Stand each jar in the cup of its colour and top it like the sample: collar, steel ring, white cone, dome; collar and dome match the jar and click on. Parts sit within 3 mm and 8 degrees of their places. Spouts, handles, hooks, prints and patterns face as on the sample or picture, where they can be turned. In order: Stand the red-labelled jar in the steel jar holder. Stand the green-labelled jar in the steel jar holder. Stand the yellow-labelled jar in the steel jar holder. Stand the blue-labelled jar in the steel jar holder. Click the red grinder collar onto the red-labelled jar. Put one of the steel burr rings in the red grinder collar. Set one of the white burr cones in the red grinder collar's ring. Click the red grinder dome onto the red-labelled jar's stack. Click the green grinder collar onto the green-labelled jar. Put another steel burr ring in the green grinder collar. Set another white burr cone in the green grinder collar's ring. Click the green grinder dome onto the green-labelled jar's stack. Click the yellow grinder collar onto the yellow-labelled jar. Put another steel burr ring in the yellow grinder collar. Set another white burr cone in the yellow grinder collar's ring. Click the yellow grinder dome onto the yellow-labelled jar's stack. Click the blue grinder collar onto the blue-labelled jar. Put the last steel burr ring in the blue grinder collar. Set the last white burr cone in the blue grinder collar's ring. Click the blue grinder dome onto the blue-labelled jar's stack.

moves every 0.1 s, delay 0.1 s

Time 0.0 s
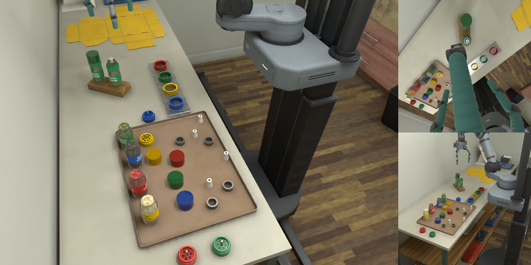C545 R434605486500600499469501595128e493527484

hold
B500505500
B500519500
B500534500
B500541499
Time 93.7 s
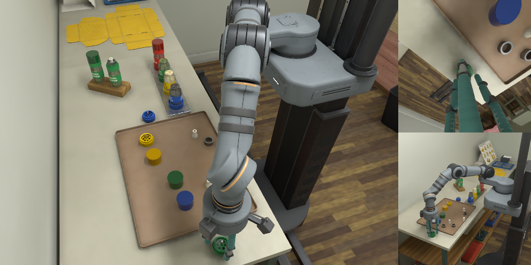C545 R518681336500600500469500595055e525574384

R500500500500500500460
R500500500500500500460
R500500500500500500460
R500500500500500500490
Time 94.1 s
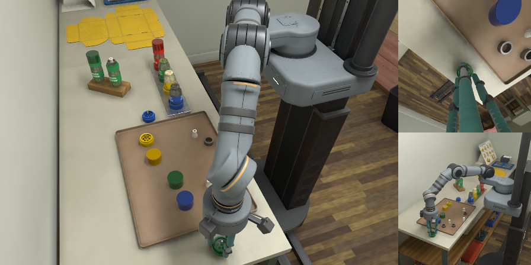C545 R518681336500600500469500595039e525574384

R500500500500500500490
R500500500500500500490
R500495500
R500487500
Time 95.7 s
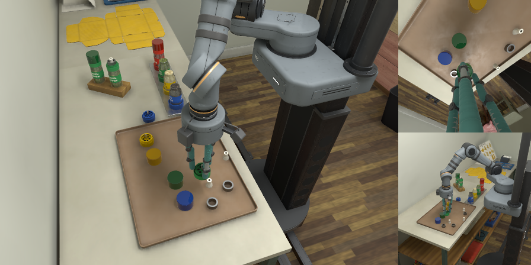C545 R504660386500600499469501595039e518544428

R485493554
R485494554
R485494554
R485493555
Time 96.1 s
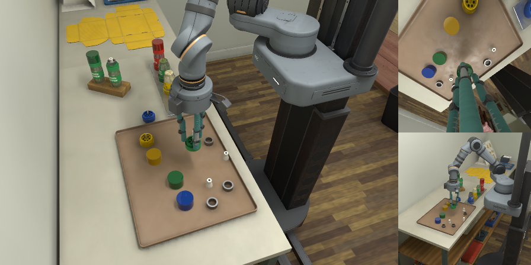C545 R498657406500600499469501595039e516539441

R486493555
R486493554
R485493555
R485494554
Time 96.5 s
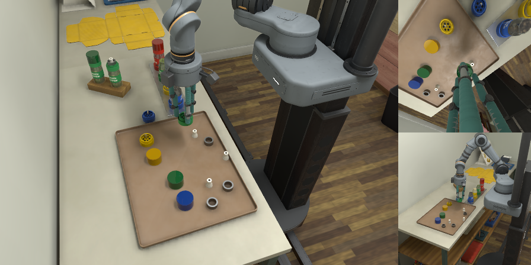C545 R491654430500600499469501595038e515533458

R485494554
R485493554
R485493555e502498535
R485493554e503500534
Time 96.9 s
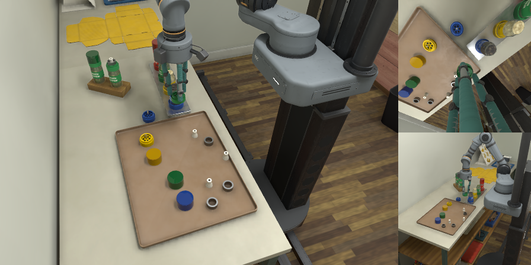C545 R485651454500600499469501595038e515530473

R486493554501500500500
R485493554
R485495554
R485496555
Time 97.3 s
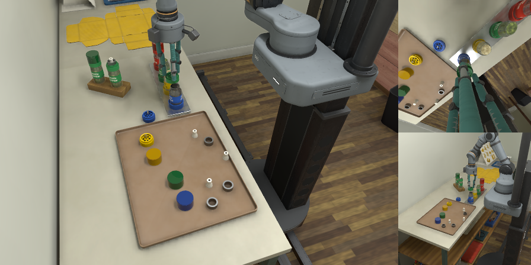C545 R477648480500600499469501595038e515530491

R485497555501500500500
R485499554
R485503552
R486508549
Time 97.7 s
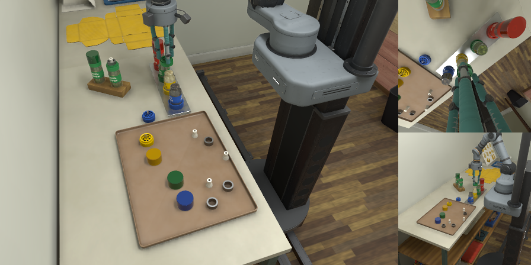C545 R471647503500600499469501595038e512533503

R490513538
R494515522
R497512509
hold
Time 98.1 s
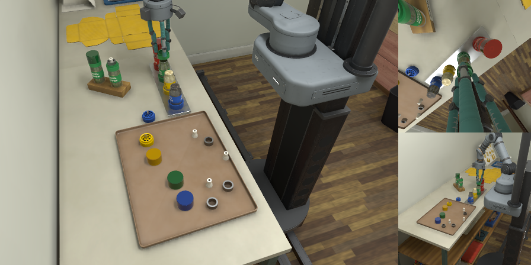C545 R467652517500600499469501595038e509537509

hold
R500500499
hold
hold
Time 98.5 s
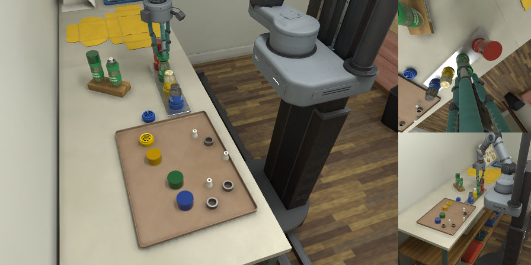C545 R467653518500600500469500595038e508538509

hold
hold
R501504500
R501507500
R500509500
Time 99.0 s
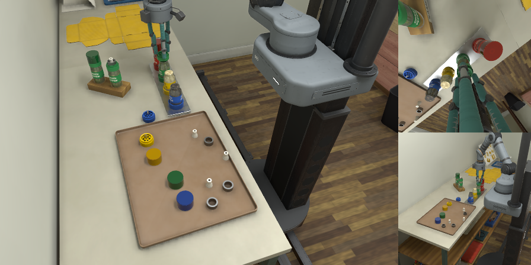C545 R467655517500600500469500595038e507539509

R500508500
R500507500
R500507500
R500508499e499506501
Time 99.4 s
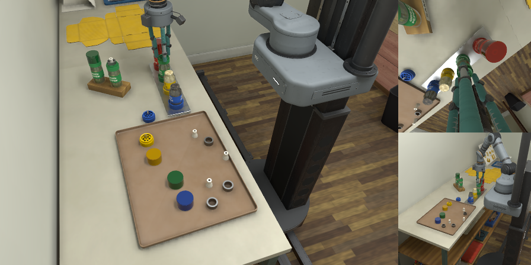C545 R467658517500600500469500595038e506540510

R500509499
R500511500
R501514500
R501515500
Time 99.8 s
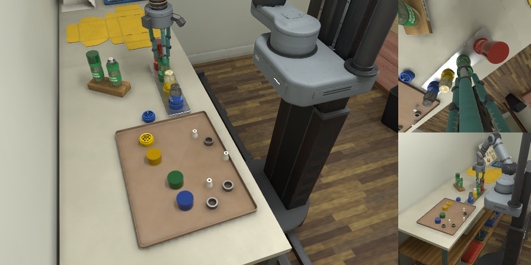C545 R467659517499600500469500595038e506542510

hold
R500507500
R500499500
R501495500
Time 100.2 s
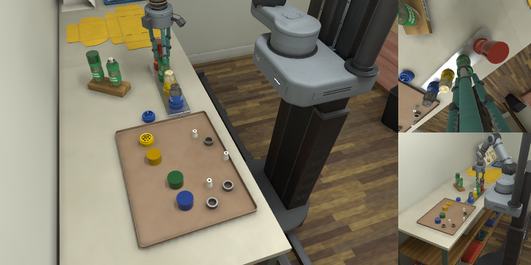C545 R467659517499600501469499595038e506542510

R501493500
R501494500
hold
hold
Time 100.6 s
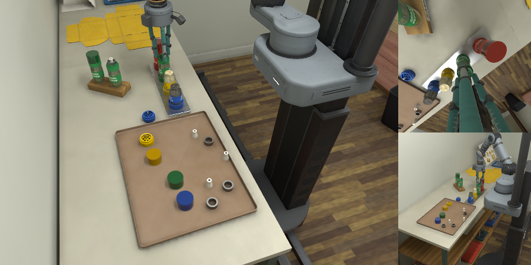C545 R467657517499600500469499595038e507540510

hold
hold
R500503500
R500506500
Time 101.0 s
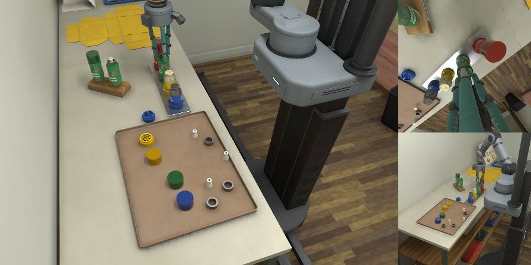C545 R467657517500600500469500595038e507540510

R500506500
R500504500
hold
hold
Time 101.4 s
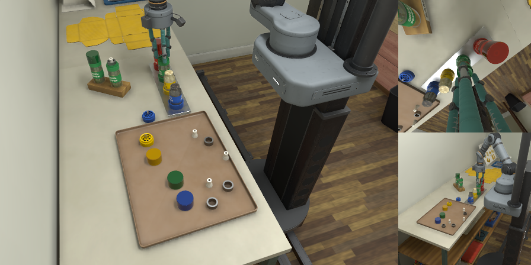C545 R467659517499600500469499595038e506541510

R500502500500500499510
R500502500500500499509
hold
hold
hold
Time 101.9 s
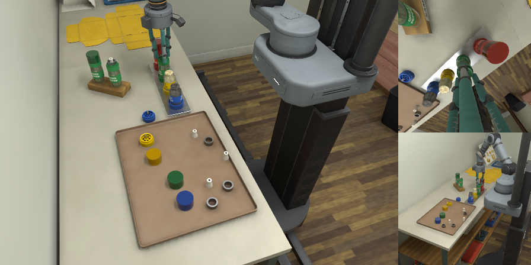C545 R467659517500600501469499595038e506541510

hold
R501502500
hold
R501495500
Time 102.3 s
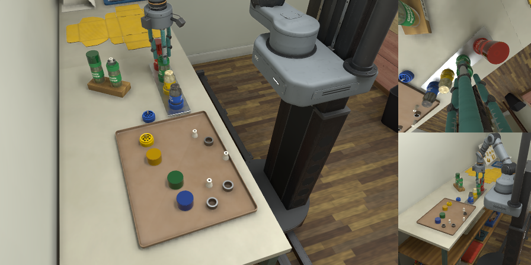C545 R467659517500600500469500595047e506542510

R500484500
R502473493
R507467482
R513472468500500500500
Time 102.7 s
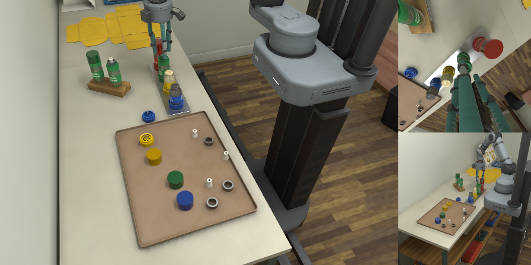C545 R468651515500600500469500595048e509538509

R518484456
R521496450
R521503449
R521507448e508498476
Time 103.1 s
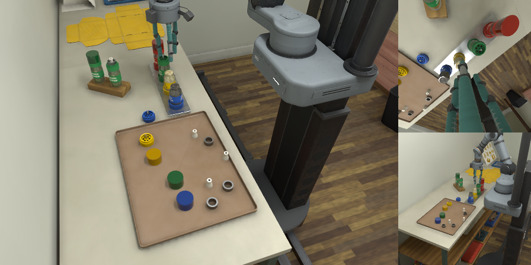C545 R476645497500600501469499595048e517530499

R521509448e505499475
R521510450
R520511450
R520513449
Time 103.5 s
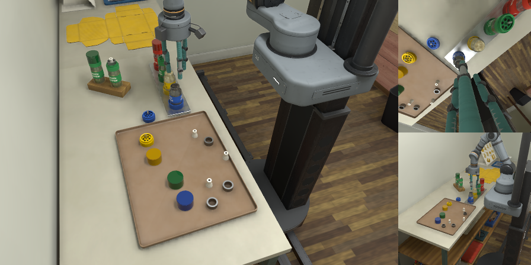C545 R485649475500600501469499595048e519529488

R521512449
R521512450
R521512449
R521512449
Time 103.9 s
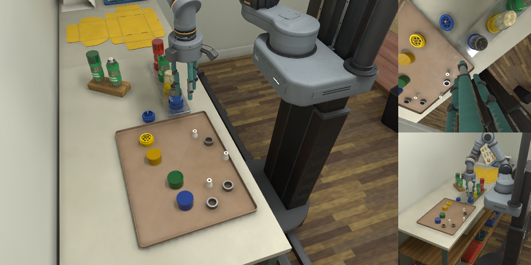C545 R495655450500600501469499595048e518531469

R521511449
R521511450
R520512450499500500500e506513464
R520512450e508514465
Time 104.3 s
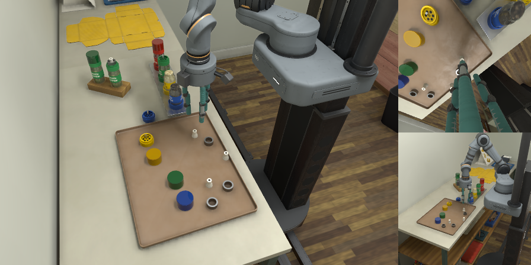C545 R503659431500600501469499595048e519533456

R521512450e508514464
R520512450e508514465
R520513449
R520514450
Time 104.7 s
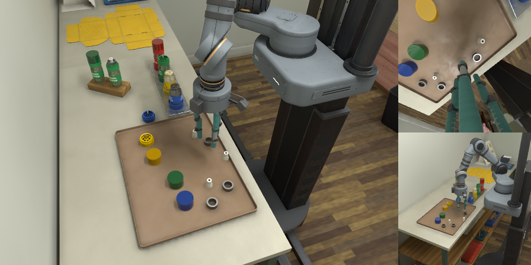C545 R514666407500600501469499595048e524542436

R520515451
R519516453
R517518457
R513518467
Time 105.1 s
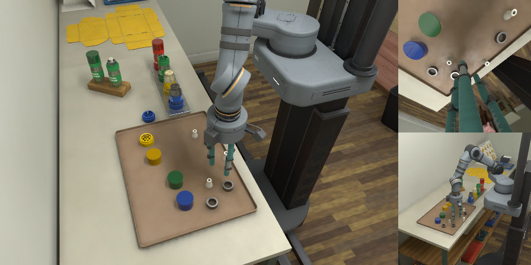C545 R521672389500600501469499595048e527548423

R508516480
R503510491
R501504498
hold
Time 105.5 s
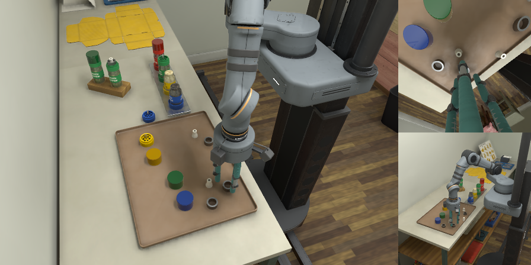C545 R525678381500600501469499595048e529555414

hold
hold
hold
R499504500500500500497
R499508500
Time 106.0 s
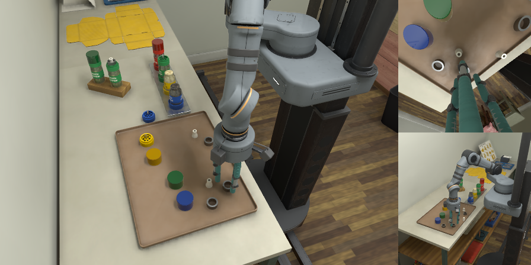C545 R524678381500600500469500595048e529555414

R500510499
R500509500
R500505500
hold
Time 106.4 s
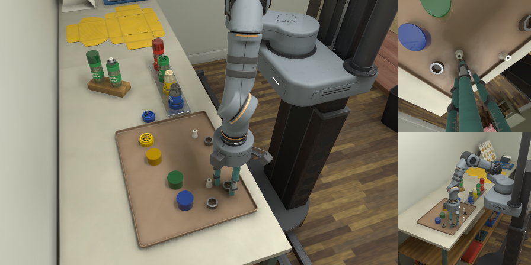C545 R524682381500600501469499595045e528558413

hold
R500500500500500500460
R500501500500500500460
R500501500500500500460
R500500500500500500460
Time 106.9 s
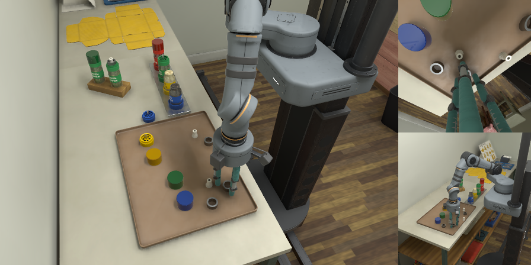C545 R524682381500600501469500595040e528558413

hold
hold
R500499501
R500492501
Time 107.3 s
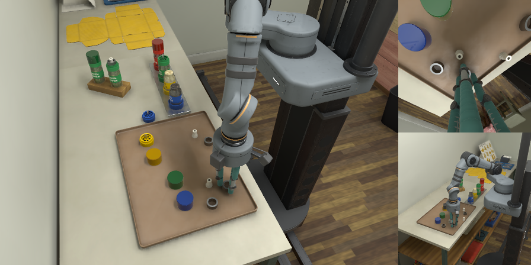C545 R524682381500600500469500595029e528558413

R499484502
R496476510
R491472522
R486473535500500500500
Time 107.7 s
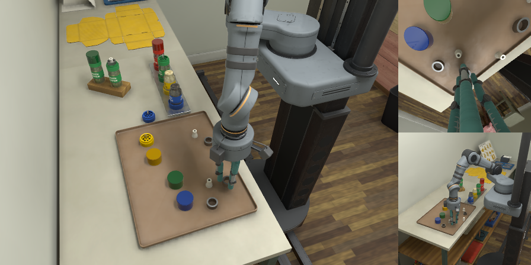C545 R524676383500600500469500595029e528553416

R482477544
R480482548
R479486549
R479488551
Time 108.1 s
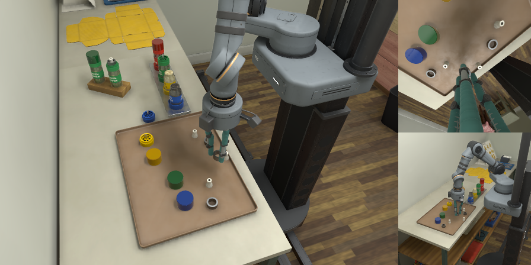C545 R515665403500600499469501595029e524540436

R480489551
R480489550e494490538
R479490550
R479491551
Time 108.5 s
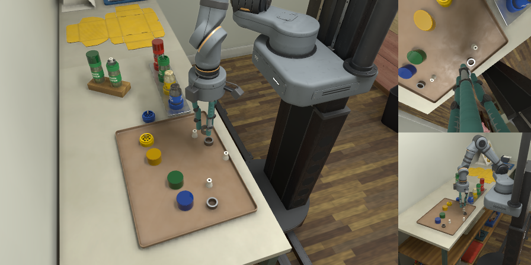C545 R507660422500600499469501595029e522536449

R479491550
R479491550
R480491550
R480491550
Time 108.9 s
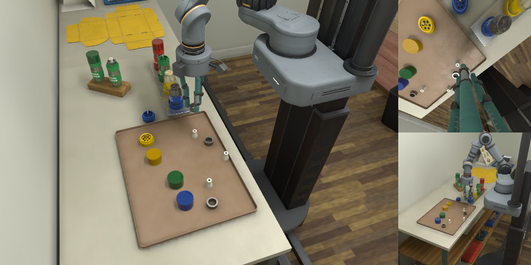C545 R498656444500600499469501595029e519531465

R479490550
R478491550
R478491551
R478491551
